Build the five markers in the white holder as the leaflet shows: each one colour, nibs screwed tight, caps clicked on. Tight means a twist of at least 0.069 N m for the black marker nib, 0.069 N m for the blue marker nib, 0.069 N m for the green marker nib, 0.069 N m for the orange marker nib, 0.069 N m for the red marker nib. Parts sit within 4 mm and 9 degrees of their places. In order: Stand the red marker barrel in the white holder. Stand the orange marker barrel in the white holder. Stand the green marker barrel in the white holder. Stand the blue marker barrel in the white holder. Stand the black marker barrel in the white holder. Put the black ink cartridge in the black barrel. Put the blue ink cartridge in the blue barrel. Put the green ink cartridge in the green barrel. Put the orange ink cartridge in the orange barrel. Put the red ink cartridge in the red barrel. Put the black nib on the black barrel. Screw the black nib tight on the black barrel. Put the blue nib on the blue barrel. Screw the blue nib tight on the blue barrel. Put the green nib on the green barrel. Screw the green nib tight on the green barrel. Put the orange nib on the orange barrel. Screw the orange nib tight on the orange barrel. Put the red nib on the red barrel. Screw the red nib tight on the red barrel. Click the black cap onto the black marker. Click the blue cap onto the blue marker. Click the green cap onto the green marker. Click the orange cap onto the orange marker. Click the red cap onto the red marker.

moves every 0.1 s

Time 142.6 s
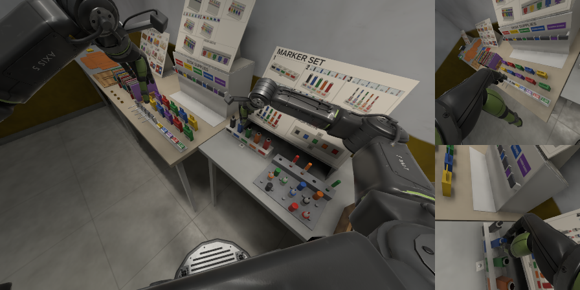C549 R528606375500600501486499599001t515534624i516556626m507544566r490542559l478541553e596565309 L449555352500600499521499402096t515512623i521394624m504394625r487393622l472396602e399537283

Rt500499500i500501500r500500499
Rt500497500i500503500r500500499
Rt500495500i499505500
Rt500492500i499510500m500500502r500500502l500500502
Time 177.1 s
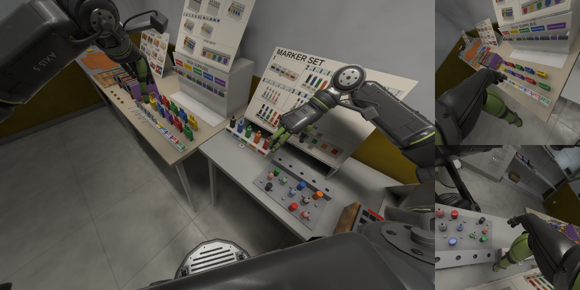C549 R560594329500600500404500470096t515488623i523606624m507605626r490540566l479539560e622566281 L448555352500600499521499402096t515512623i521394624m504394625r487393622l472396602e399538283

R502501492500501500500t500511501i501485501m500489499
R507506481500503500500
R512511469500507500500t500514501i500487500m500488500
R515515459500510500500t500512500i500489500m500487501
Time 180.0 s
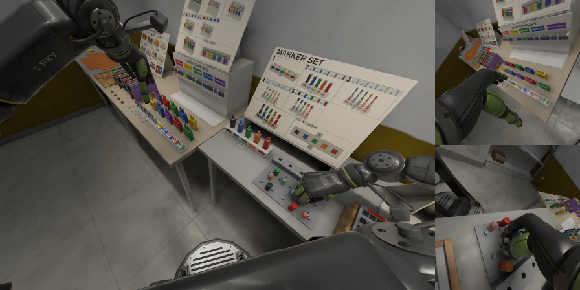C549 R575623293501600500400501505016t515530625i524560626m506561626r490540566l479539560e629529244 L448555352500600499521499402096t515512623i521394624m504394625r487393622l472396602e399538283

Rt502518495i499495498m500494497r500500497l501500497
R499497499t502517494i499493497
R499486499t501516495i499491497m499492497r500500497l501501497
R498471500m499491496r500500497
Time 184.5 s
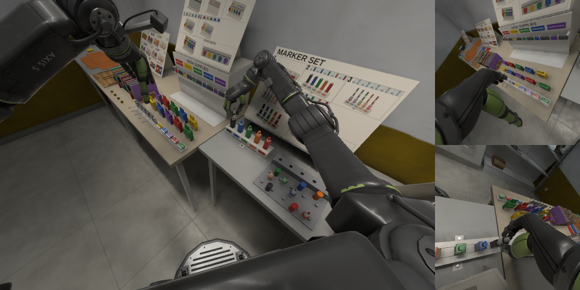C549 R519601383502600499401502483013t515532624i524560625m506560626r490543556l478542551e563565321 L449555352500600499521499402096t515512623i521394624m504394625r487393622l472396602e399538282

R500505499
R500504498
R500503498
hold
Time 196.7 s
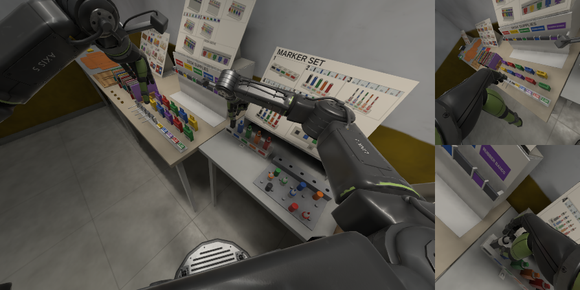C549 R519604383500600499542500591028t515526624i524568625m506568626r490540562l478541555e571561321 L449555352500600499521499402096t515512623i521394624m504394625r487393622l472396602e399538283

R500499498500442501500r500500502l500500503
R500498498500444501500r500500502l500500502
R500498499500448501500r500500502l500500502e529497487
R500498500500454501500r500500502
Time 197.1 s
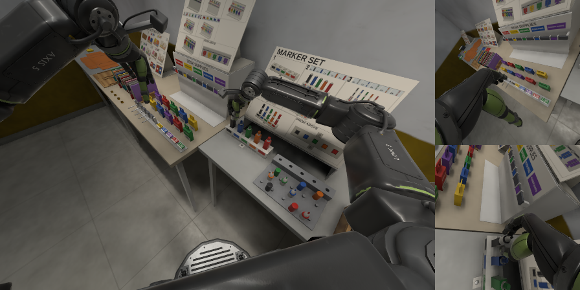C549 R519604382501600499463501593027t515526624i524568625m506568626r490540564l478540558e589560314 L449555352500600499521499402096t515512623i521394624m504394625r487393622l472396602e399538283

R500497500500458501500r500500502
R500498500500459501500l500499501
R500498500500460501500
R500499500500459501500
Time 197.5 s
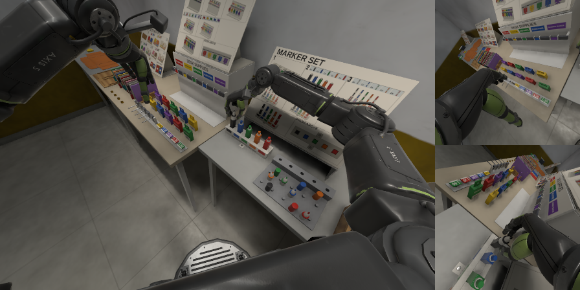C549 R519604383500600499416501554027t515526624i524568625m506568626r490540566l478539560e589561314 L449555352500600499521499402096t515512623i521394624m504394625r487393622l472396602e399538283

R500498500500457501500
R499498499500455500500t500504500i500496500m500496500
R498499498501461500500t500505500i500495500m500494500
R499498498501468500500t500505500i500495500
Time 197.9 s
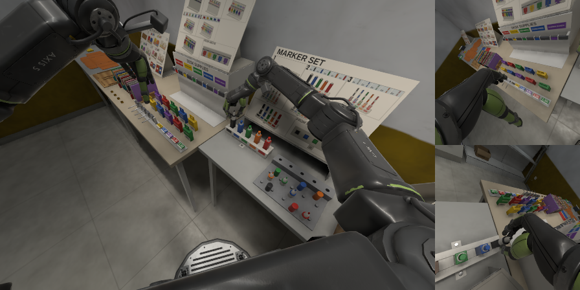C549 R519604383500600499400500502021t515529624i524565625m506565626r490540566l478539560e576562319 L449555352500600499521499402096t515512623i521394624m504394625r487393622l472396602e399538282

R500498498501480500500t500504500i500495500m500494500
R499498498500493500500t500504500i500495500m500494500
Rt501500500i499494500m500499500
Rt501506498i499498499m500498498
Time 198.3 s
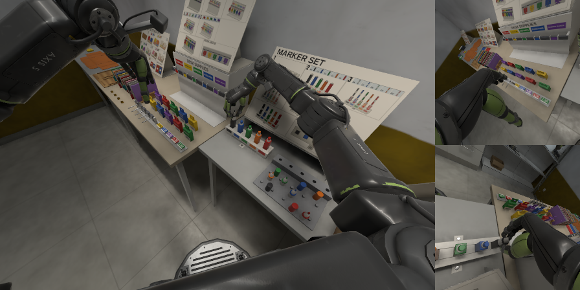C549 R519604383500600499401500484016t515529625i524560626m506560626r490540566l478539560e569560321 L449555352500600499521499402096t515512623i521394624m504394625r487393622l472396602e399538283

Rt501513496i499497498m500496497r500500498l501501498
R500499499t501514496i499496498m500495498r500500497
Rt501512497l501501497
Rt501510497r500500497
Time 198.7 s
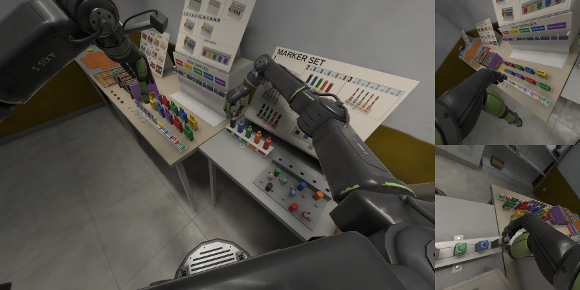C549 R519604383500600499401500484014t515532624i524561626m507561626r490540563l479540557e568560321 L449555352500600499521499402096t515512623i521394624m504394625r487393622l472396602e399538282

Ri499494498r500500497l500500498
R500499499501507500500m499494497r500500497l500500498
R500499499500521500500e528504492
R501499498500533500500r500500497l500501498
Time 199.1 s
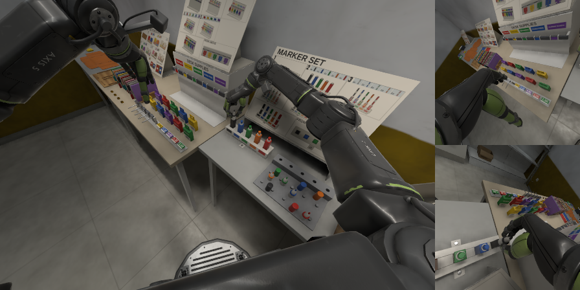C549 R519604383500600500400500505013t515532624i524561625m506560625r490540560l479540555e575561320 L449555352500600499521499402096t515512623i521394624m504394625r487393622l472396602e399537282

R501499497500539500500t501512497l500501498
R500499498500543500500t501514496i499494498m500494498r500501498l500501498
R499499498500543500500t502515495i498493498m500493497l500501498
R499499498500541501500r499501499
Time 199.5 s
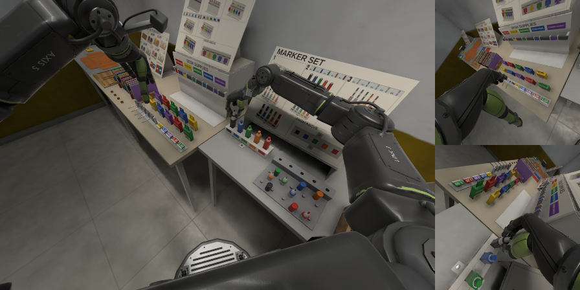C549 R519604383500600499422501563013t514533624i524561625m506560625r491541557l478542552e589561314 L449555352500600499521499402096t515512623i521394624m504394625r487393622l472396602e399537283

R499499499500541501500r499501499
R499499499500542500500l500500499
R500499498500543500500
R499499498500547500500r500502499
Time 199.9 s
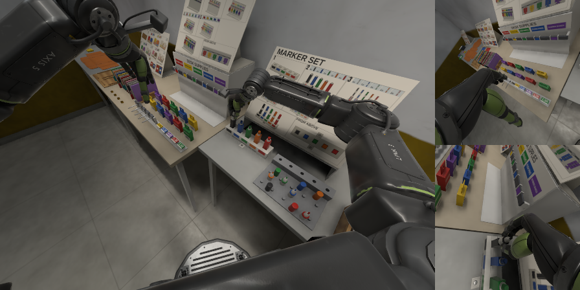C549 R519604383499600499476501597013t514533624i523561625m506560625r490542556l478542551e590559314 L449555352500600499521499402096t515512623i521394624m504394625r487393622l472396602e399537283

R499499499500552500500
R499499500500554499500
R499499500500555499500e452498516
R499499499500555499500
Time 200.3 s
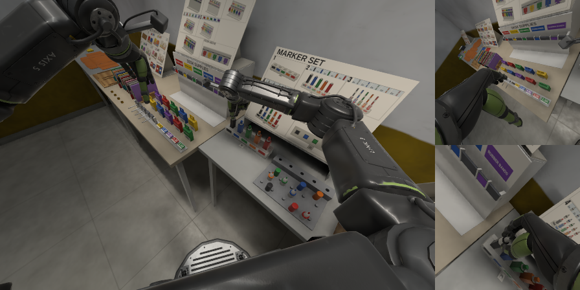C549 R519604383499600500554500584013t514533624i523561625m506560625r490543556l478542551e574559320 L449555352500600499521499402096t515512623i521394624m504394625r487393622l472396602e399538283

R499498499500555499500t502513496i499493498m500493497
R499499498500548500500t501506499i500497499m500497499
R500499498499537500500t500499500i500501500m500501500
R501499498499515499500t500498500i500503500m500503500
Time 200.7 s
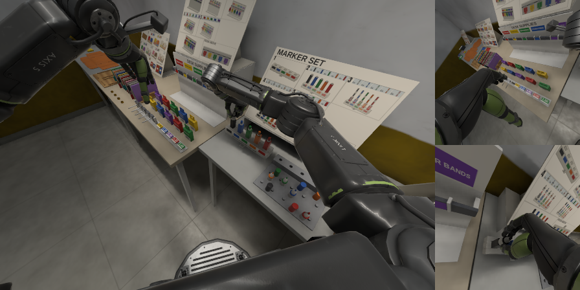C549 R519604383499600501593500538015t514531624i524561625m506561625r490543556l478542551e554560323 L449556352500600499521499402096t515512623i521394624m504394625r487393622l472396602e399538282

R500499498500490499500t500496500i499505500m500504500e508497500
R501499499500469500500t501495500i500506500m500506500r500499502l500499501
R502499498499453501500r500498506l501498505
R502500498499445500500r500499504l500499504e553499491
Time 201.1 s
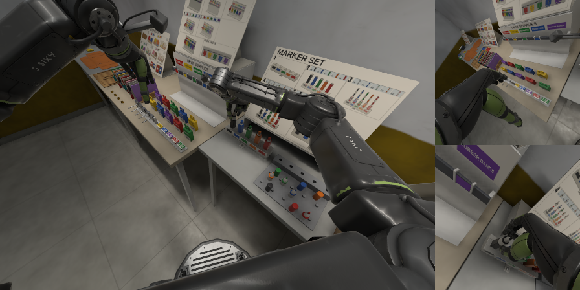C549 R519604383500600500562500578027t515526624i524568625m506568625r490542560l478540554e566559322 L449555352500600499521499402096t515512623i521394624m504394625r487393622l472396602e399538282

R501500498500443500500r500497504l501498504
R500499499500443501500r500498504l501499504
R500499499499443501500l501499504e539501485
R500498499500447501500e530497487
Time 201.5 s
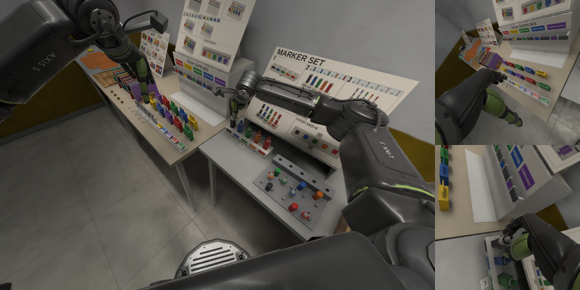C549 R519605383500600499492501600028t515526624i524568625m506568625r490539564l479539558e586559316 L449555352500600499521499402096t515512623i521394624m504394625r487393622l472396602e399538283

R500498499501453501500r500500502
R500498499500457501500l500500501
R500499500500459501500r500501501
R500498501500460501500
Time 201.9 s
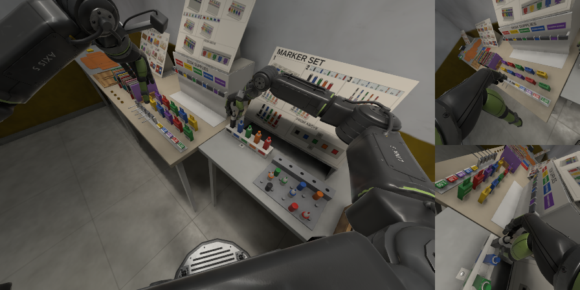C549 R519604383500600500426500567028t515526624i524568625m506568625r490540566l479539560e591560313 L449555352500600499521499402096t515512623i521394624m504394625r487393622l472396602e399538283

R500498500500460501500
R500499499500458501500
R499499499500457500500t500501500i500499500m500498500
R499498499501460500500t500505500i500495500m500495500e460495515
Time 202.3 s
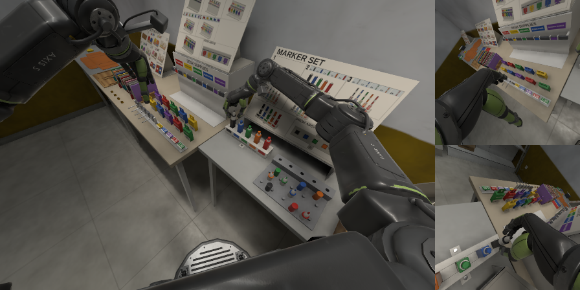C549 R519604383500600499401500511026t515526624i524568625m506567626r490540566l479539560e581562317 L449555352500600499521499402096t515512623i521394624m504394625r487393622l472396602e399538283

R499498499501467500500m500495500
R499498498500478500500t500504500i500495500m500494500
R499498498500490500500t500504500i500495500m500494500
Ri500495500m500494500
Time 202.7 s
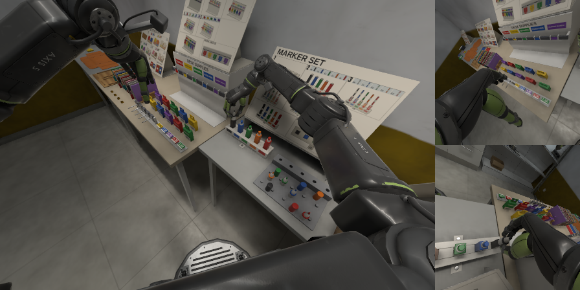C549 R519604383499600500401499483016t515530625i524561626m506561626r490540566l479539560e569559321 L449555352500600499521499402096t515512623i521394624m504394625r487393622l472396602e399538282

Rt500499500i500494500m500500499
Rt501504499i500498499m500497498
R500499498t501512497i499497499m500495498r500500498l500501498
Rt502516496i499496498m500493498r500500497l501500497
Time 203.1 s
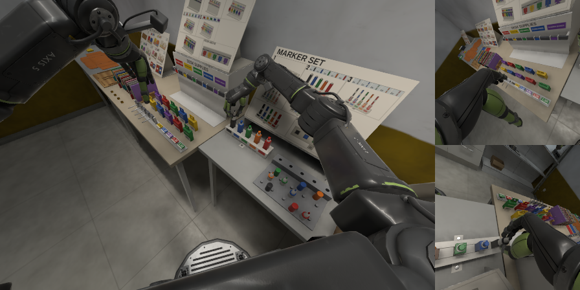C549 R519604383500600500401500484015t515530625i524560626m506560625r490540565l479539559e569559321 L449555352500600499521499402096t515512623i521394624m504394625r487393622l472396602e399538282

Rt501513496m499494498l501500497
Rt501511497r500500497l501501497
R500499499500503500500r500500497l501500497
R500499499500516499500t501511497i498494498l500500498
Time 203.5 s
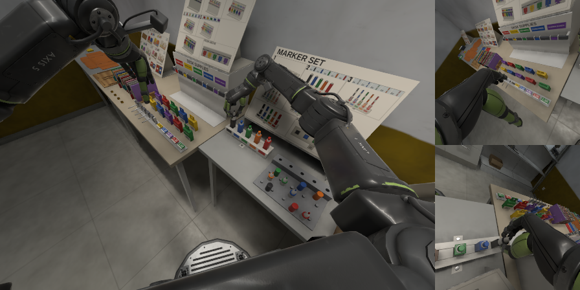C549 R519604383500600500401500489013t515532624i524560626m506559626r490540561l479540555e569560321 L449555352500600499521499402096t515512623i521394624m504394625r487393622l472396602e399538282

R501499498500529499500r500500497l500500498
R501499498501537500500t501513496m500493497l500500498e541503486
R500499498501541501500t501514496i499493498r500501497l500501498
R500499498500543501500t501515495i499492497m500492496l500501498
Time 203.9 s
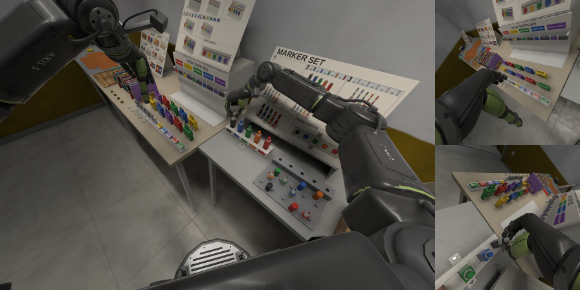C549 R519604383500600500411500545013t515532624i524560626m506559625r490541558l479540552e586561316 L449555352500600499521499402096t515512623i521394624m504394625r487393622l472396602e399537283

R499500498500542500500
R499500498500541500500r499501499l500501499
R499499498500541501500
R500499499500542500500
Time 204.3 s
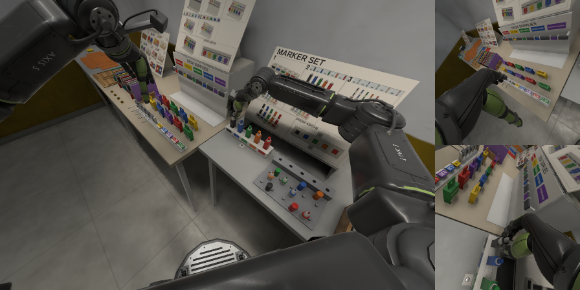C549 R519604383499600500454500589013t514532624i524559625m506559625r490541556l478541551e591558313 L449555352500600499521499402096t515512623i521394624m504394625r487393622l472396602e399537283

R499499499500545500500r500502499
R499499499500550500500
R499499499500554500500
R499499499500556499500
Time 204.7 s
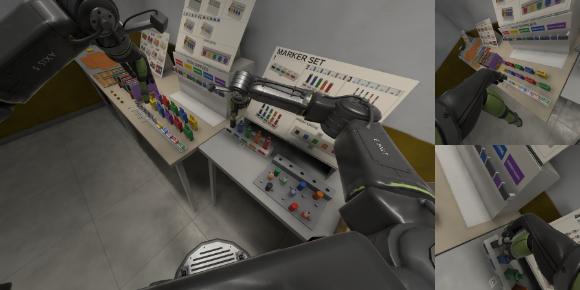C549 R519604383499600500527500596013t514532624i524559625m506559625r490543556l478541551e582558318 L449555352500600499521499402096t515512623i521394624m504394625r487393622l472396602e399537283

R499499499500555499500e447498516
R499499499500555500500
R499498499500551500500t501509498i499496499m500496499
R499499498499543499500t500502500i500499500m500499500
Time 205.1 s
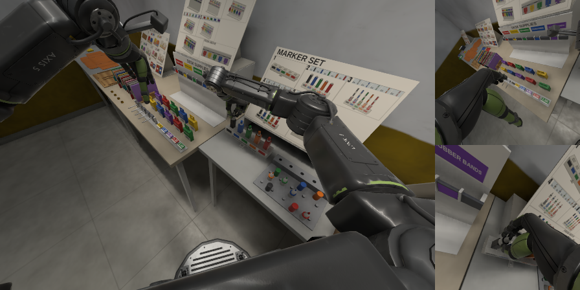C549 R519604383499600501583500555013t514532624i524559625m506559625r490543556l478541551e560558323 L449555352500600499521499402096t515512623i521394624m504394625r487393622l472396602e399538283

R500499497499526499500t500498500i500502500m500502500
R500499497499500500500t500497500i500504500m500504500
R501499498499477500500t501494500i500507500m500507500r500499501l500499501e523498499
R502499499500459500500t501495500i500507500m500507500r500499502l501498503
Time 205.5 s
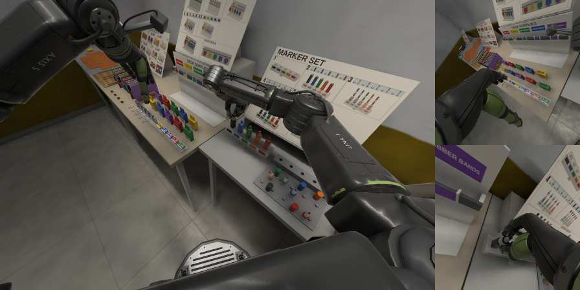C549 R519604383500600500582500557024t514526625i524565625m506565626r490542556l478541552e558558323 L449555352500600499521499402096t515512623i521394624m504394625r487393622l472396602e399537282

R501499499500447500500t501498500i500504500r500498506l501498505e551497493
R501500498499444500500r500499504
R501499498499443501500r500499507
R500499499500443501500r500499505l500500502e542501485
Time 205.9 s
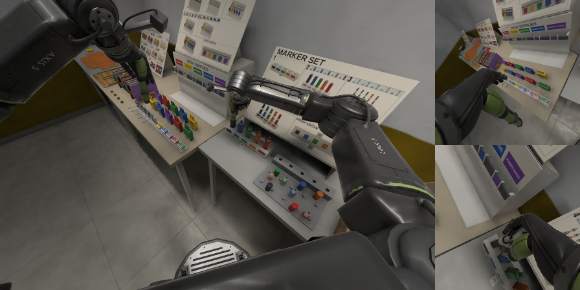C549 R519604383500600499510501599028t515526624i524568625m506568625r490541563l479539556e580558318 L449555352500600499521499402096t515512623i521394624m504394625r487393622l472396602e399537283

R500499499500446501500r500499503
R500498499500452501500r500500502l500500502e523497489
R500498500500457501500r500500501
R500497500500458501500l500500502
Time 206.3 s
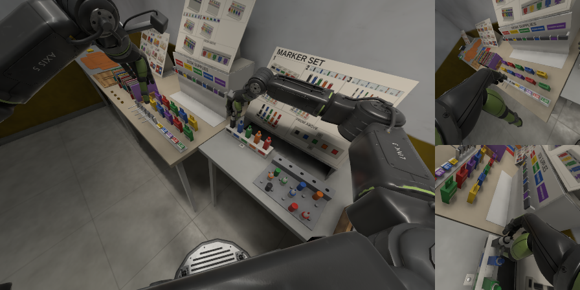C549 R519605383501600499442501582028t515526624i524568625m506568625r490540566l478539558e591557314 L449555352500600499521499402096t515512623i521394624m504394625r487393622l472396602e399538283

R500498500500459501500
R500498500500459501500
R500499500500458501500
R499498500501457501500
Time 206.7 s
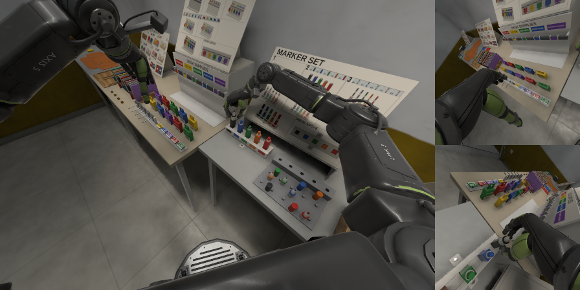C549 R519604383500600499405500532028t515526624i524568625m506568625r490540566l478539560e586561315 L449555352500600499521499402096t515512623i521394624m504394625r487393622l472396602e399538283

R499498499501459500500t500505500i500495500m501495500
R499498498500464500500
R499498498500472500500t500505500i500495500m500495500
R500499498501485500500t500505500i500495500m500494500
